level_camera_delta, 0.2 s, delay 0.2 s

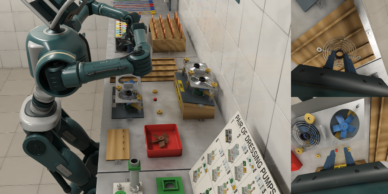R -19 807 1599, 5 100 -1, -6 1 100, 28. L -69 850 1877, -1 100 1, -75 -1 67, 27. Base. Camera 942, 0 51 86, 100 0 0

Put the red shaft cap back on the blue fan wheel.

R562556471499500504500 L500500500500500500473
